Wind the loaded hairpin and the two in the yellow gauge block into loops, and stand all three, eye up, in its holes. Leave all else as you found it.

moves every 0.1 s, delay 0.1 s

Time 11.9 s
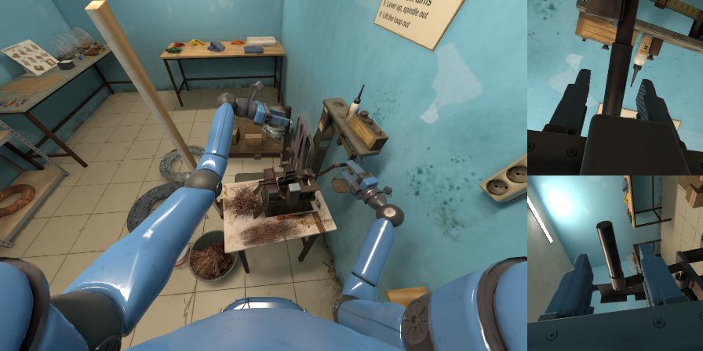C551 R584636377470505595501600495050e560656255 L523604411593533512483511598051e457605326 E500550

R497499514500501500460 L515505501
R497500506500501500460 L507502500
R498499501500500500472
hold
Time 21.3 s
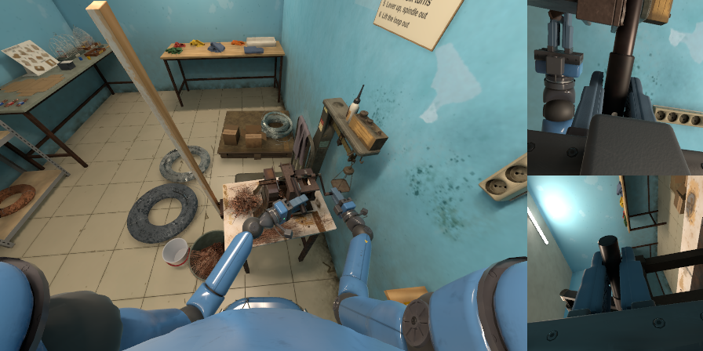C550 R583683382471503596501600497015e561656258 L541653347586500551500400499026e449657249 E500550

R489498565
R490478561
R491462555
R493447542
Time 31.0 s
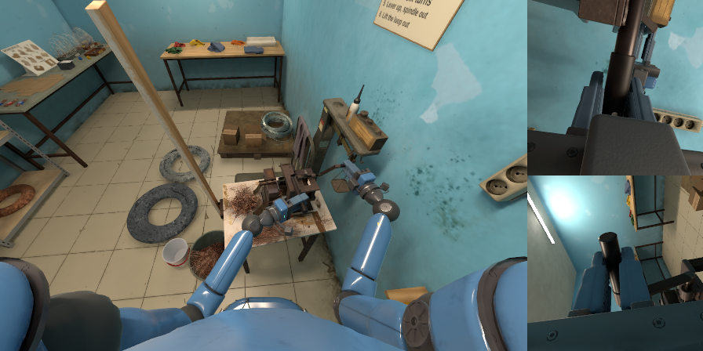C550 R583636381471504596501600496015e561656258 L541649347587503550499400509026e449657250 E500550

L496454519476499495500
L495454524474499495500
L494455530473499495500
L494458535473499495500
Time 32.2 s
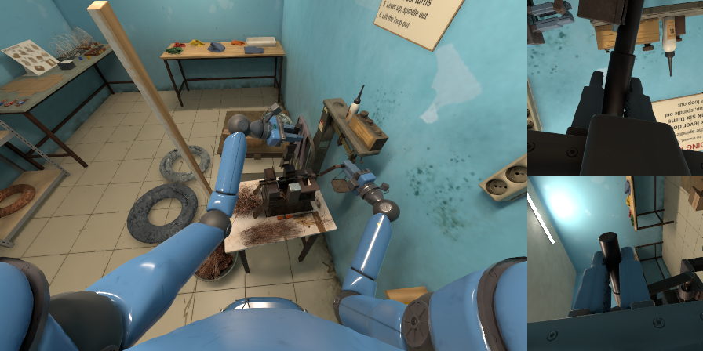C550 R584636381471504596501600496015e562656259 L533605391591533524484474595026e463627311 E500550

L494502541480499496500
R503501503 L495504534483499497500
R507501505 L497505525488499498520
R512501506 L499504513
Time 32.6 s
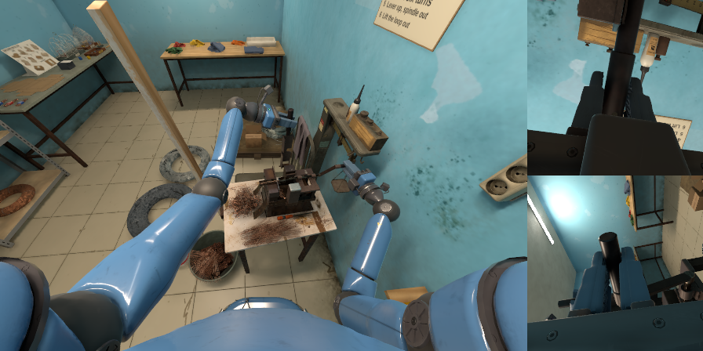C550 R584636381471505596501600495015e562656259 L530605409593534513483507598026e462607325 E500550

R515501505 L501502504499499500500
R516501504
R515502504 L499501501
R512502504 L493498500
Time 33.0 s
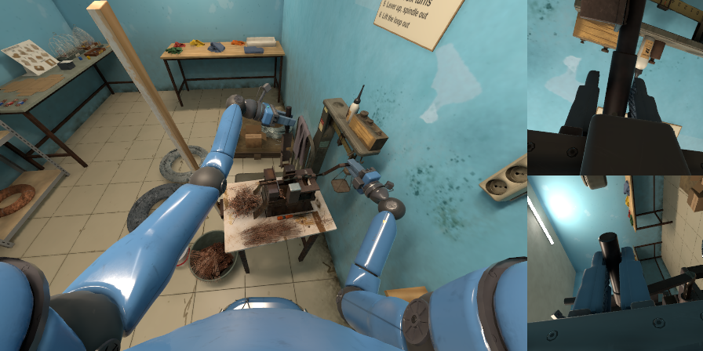C550 R589636382471505595501600495015e565655262 L529606412593534512483512598041e461602328 E500550

R509502503500501500535 L485497498501500501500
L474499493502500502500
L467505486502501503500
R501501502 L467517475504501506500
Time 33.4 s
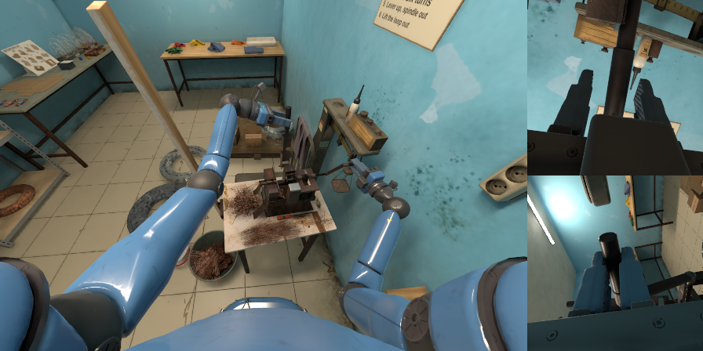C550 R592636383470505595501600495017e566655264 L522605410593535513482510598046e457606326 E500550

R500499501500500500500 L470528466505501509486
L472536461504501510500
R500499497 L472539461503501511500
R501499495 L473543463502500512500
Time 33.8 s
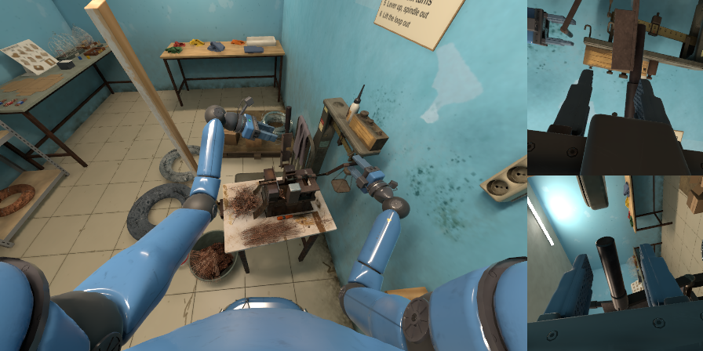C551 R592636383471505595501600495050e566655263 L509616396588545515482502598041e452623315 E500550

R502499492 L473545467500500512500
R504499487 L474548469499500512500
R506499481 L474549471498500512500
R507499477 L475548473497500511500
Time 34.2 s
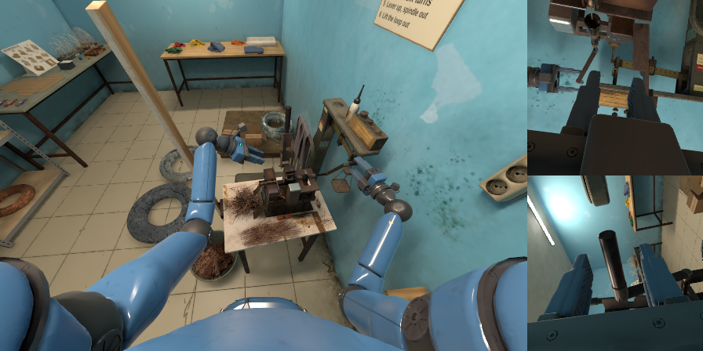C550 R593636380471505596501600495050e565655261 L497635382579559516482498598032e448637301 E500550

R507499477 L479542477497501510500
R505498483 L486531484497501507500
R503499490 L491518491498501504500
R502500496 L496508496499500502500
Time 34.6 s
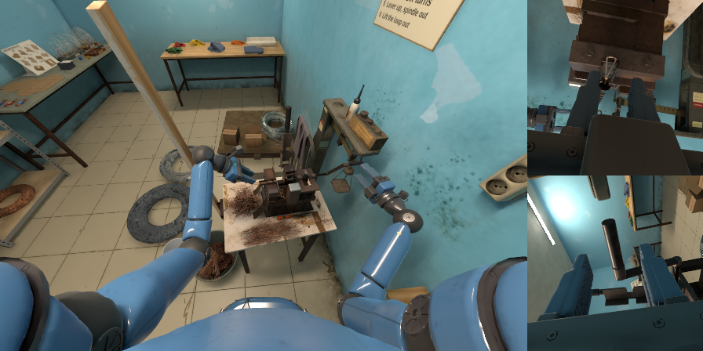C550 R596635371471505596501600495050e564656257 L488653372570570513482499598032e447644292 E500550

L499502500
hold
hold
hold
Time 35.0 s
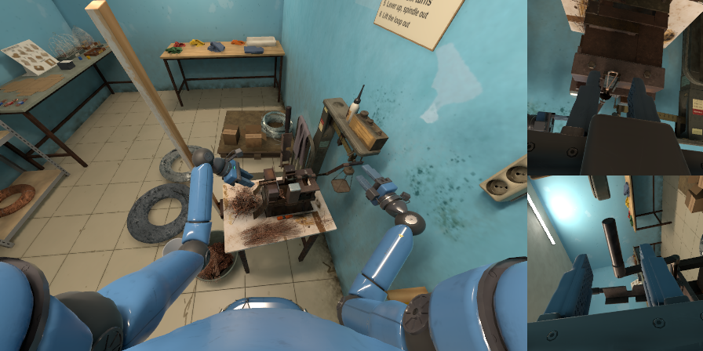C551 R597635369471505596501600495050e563656256 L487655371569572512482500598032e446645290 E500550

hold
L500499499
hold
R500499499
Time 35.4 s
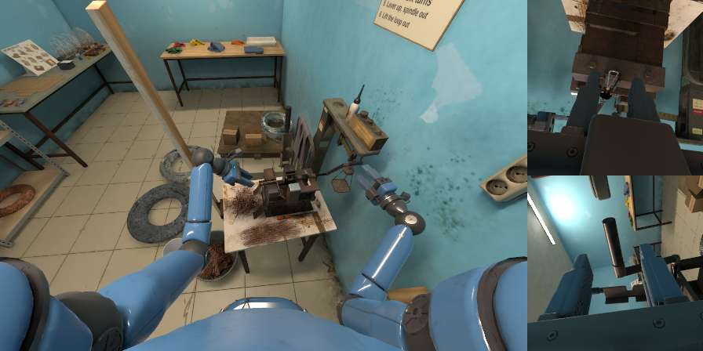C550 R597635370471505596501600495050e563656256 L487655371569572512482500598032e446645290 E500550

hold
hold
R500500500 L501501500
L502503500499500501500
L504506500499500502500
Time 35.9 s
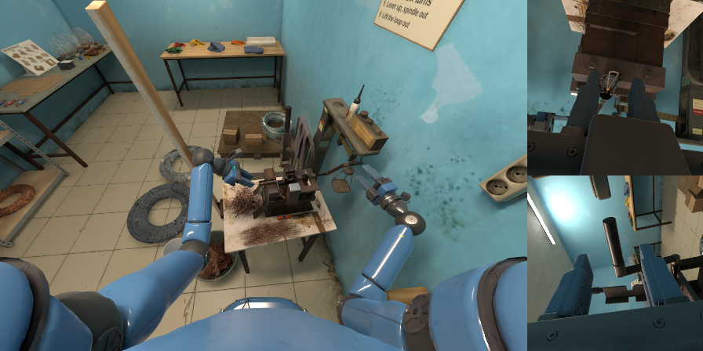C550 R597635369471505596501600495050e563656256 L487656371568572512482500598032e446645290 E500550

L506508501500500503500
L508511501500500503500
L508512500499500504474
L506509500
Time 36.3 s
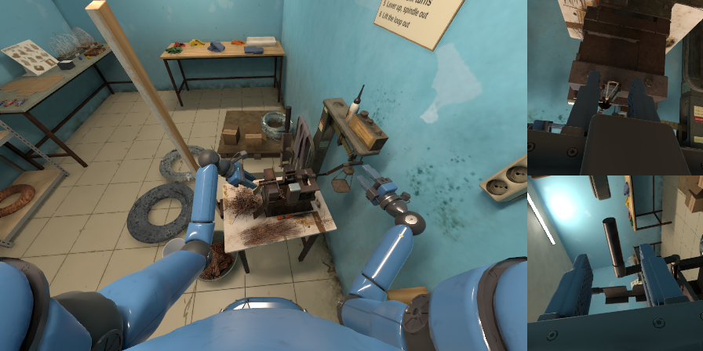C551 R597635369471505596501600495050e563656256 L490660371565575512482500598032e448645290 E500550

L504505500500500502500
hold
L500501500
L500500500
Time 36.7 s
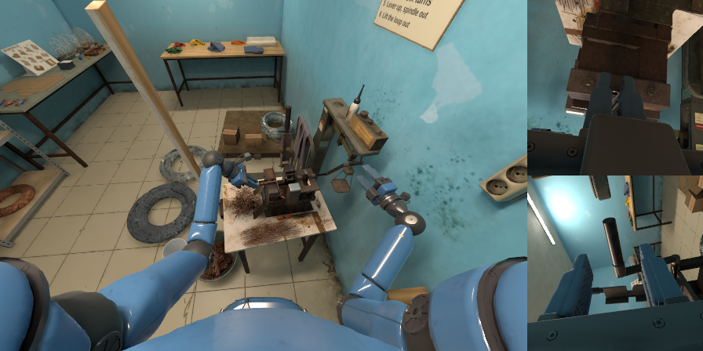C551 R597635369471505596501600495050e563656256 L491662371563577511482500598011e449645290 E500550

hold
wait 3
R497501499 L500496500500500499500
R493502498 L499490498500500498500
R486504497499500500500 L498484492501500496500
